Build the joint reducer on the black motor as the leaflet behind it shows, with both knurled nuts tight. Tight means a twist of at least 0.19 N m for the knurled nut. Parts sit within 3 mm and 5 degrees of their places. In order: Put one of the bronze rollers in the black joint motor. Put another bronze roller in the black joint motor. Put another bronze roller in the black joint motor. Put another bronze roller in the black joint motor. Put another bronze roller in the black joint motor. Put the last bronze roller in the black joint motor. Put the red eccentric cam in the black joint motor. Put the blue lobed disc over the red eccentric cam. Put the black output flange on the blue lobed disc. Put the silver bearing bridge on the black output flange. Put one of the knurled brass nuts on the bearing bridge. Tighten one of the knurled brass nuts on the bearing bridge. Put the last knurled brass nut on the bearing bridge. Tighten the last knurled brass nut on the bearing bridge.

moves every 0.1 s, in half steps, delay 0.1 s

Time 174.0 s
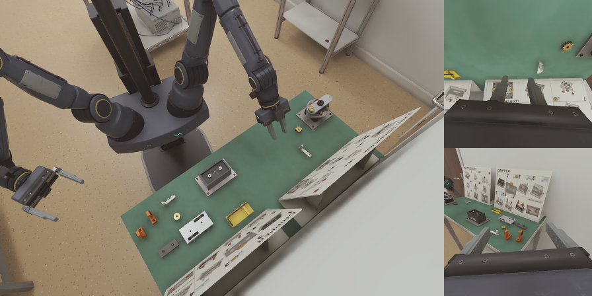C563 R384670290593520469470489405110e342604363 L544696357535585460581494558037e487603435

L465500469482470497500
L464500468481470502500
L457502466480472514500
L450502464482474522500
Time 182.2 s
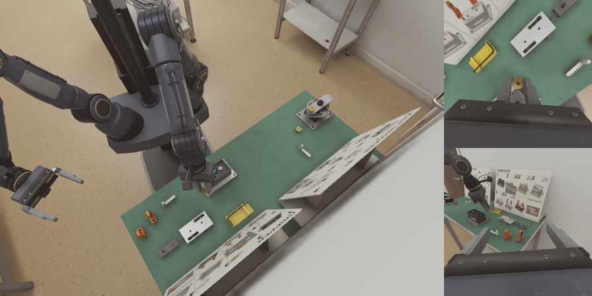C563 R383670290593520469471489405110e342604363 L481701308513594469403518513023e454605391

L589488565471492487500
L590488566473492489500
L591488568474492487500
L590488569486490489500
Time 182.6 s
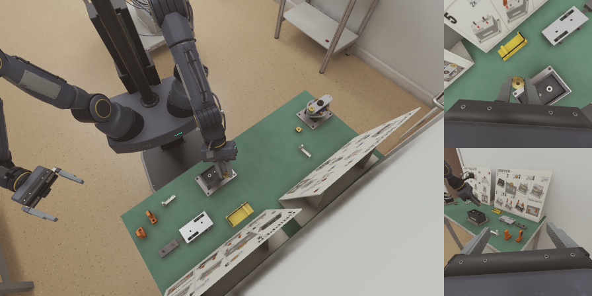C563 R383670290593520469471489405110e342604363 L499699321523584451404528503023e461600405

L588490570498488488500
L589490572506486488500
L591492573508486488500
L591492573510488490500
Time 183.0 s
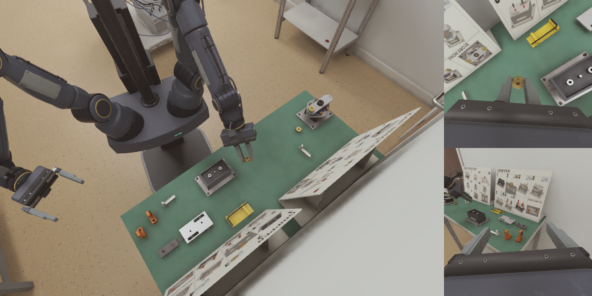C563 R383670290593520469471489405110e342604363 L518697335533579449407535494023e467598414

L591492573510488490500
L590490576511486488500e512502511
L590490576511486488500
L586492574512488493500
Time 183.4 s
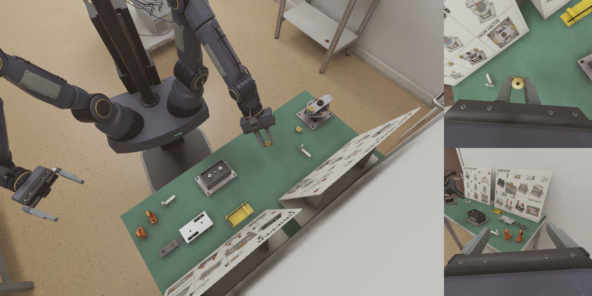C563 R384670290593520469471489405110e342604363 L537696350543580458410543489023e470598418

L585492573512488498500
L581494571512490508500
L573496567512492518500
L572494570513492523500e546510493
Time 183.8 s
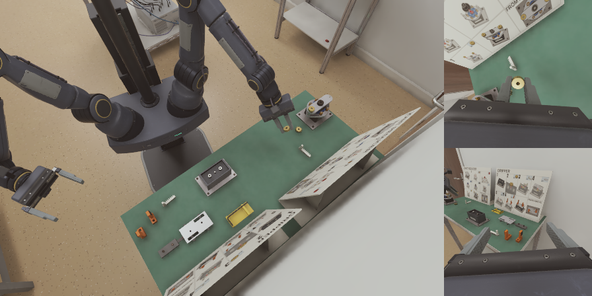C563 R383670290593520469471489405110e342604363 L555694365547583468412545485023e477599421

L572494570513492526500e537512457
L573496567513494526500e542518435
L575496570515494524500
L579494575516492526500
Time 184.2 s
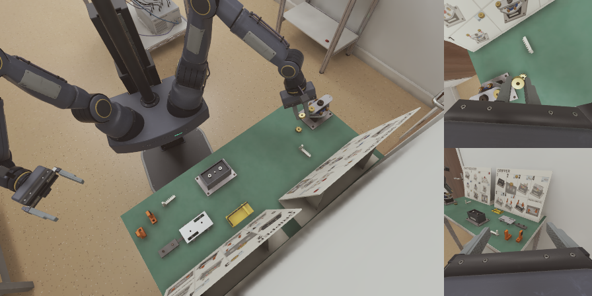C563 R384670290593520469470489405110e342604363 L570694378533592479406530484023e486602415

L581494578516492526500
L579496578516490529500
L573498574516490529500
L565504568515492524500
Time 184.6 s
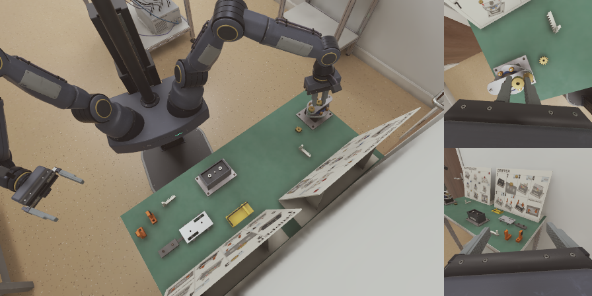C563 R384670290593520469470489405110e342604363 L587693393515599491403513482023e503613402

L559512560511494520500
L545518546506498511500
L530524530
L515518516500500500500
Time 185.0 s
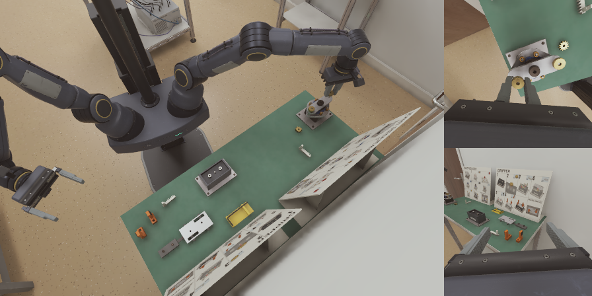C563 R384670290593520469471489405110e342604363 L599695405500600500402500478023e521628400

hold
L500500503
hold
hold
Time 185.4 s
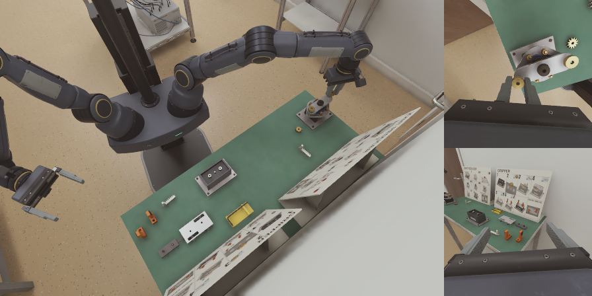C563 R384670290593520469470489405110e342604363 L601698407500600500402500478023e524631401

hold
hold
L496496501
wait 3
L497504500
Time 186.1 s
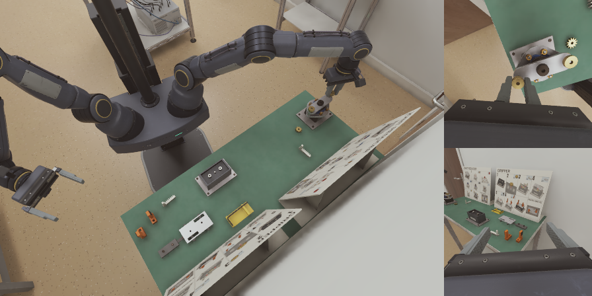C563 R384670290593520469470489405110e342604363 L601698407500600500402500478023e523631401

L496510498
L496512498
L497510500
L498506501
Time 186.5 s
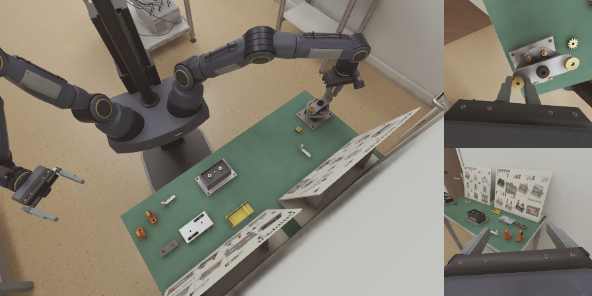C563 R384670290593520469470489405110e342604363 L601700406500600500402500478023e523631400

hold
hold
L497496500
L499492498
L499494498
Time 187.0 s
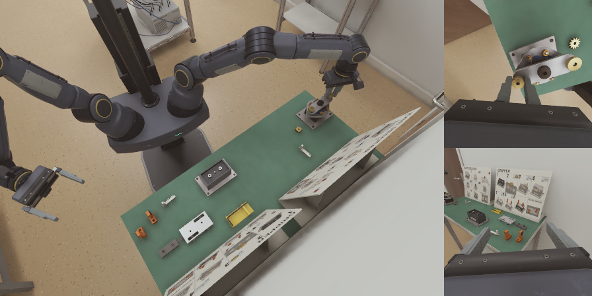C563 R384670290593520469471489405110e342604363 L601701407500600500402500478023e523631400

L499498498
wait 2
L499498498500544500500
L499498498500588500500
L499498498500610500500
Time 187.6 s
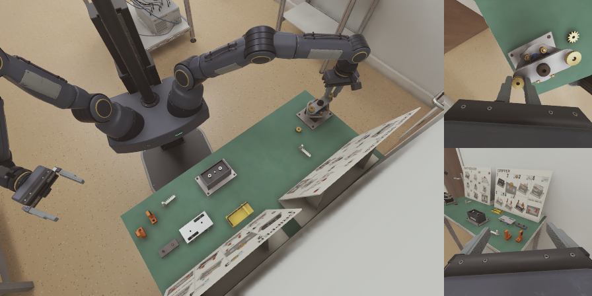C563 R384670290593520469470489405110e342604363 L601701407500600500400500498023e523631401

L499498498498610501500
L499498498498610501500
L499498498498612501500
L499498498500612500500
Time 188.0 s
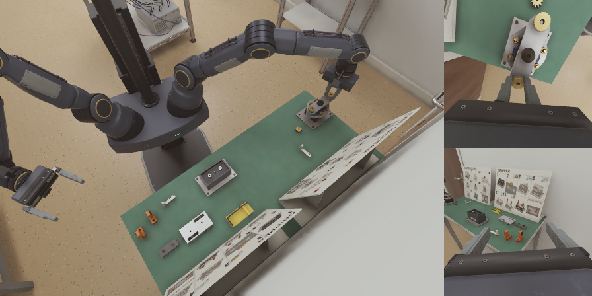C563 R384670290593520469471489405110e342604363 L601701407500600500427500568023e523630405

L499498498500614500500
L499498498500612500500
L499498498500612500500
L499498498500610500500e503500510
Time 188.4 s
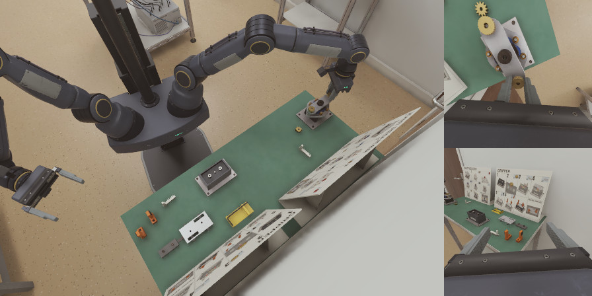C563 R384670290593520469471489405110e342604363 L601701407500600500497500600023e524628409

L499498498500614500500
L499498498500614500500
L499498498498612501500
L499498498498614501500
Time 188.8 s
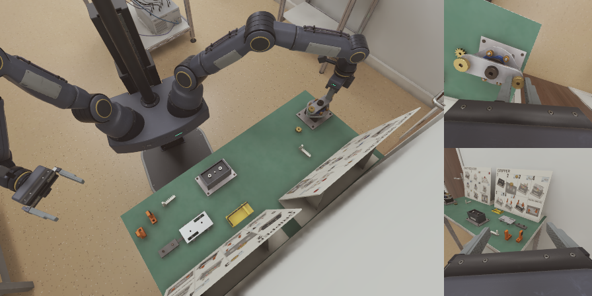C563 R384670290593520469471489405110e342604363 L601701407500600500569500572023e524628411

L499498498499614498500
L499498498497610500500
L499498498498612501500
L499498498500610500500
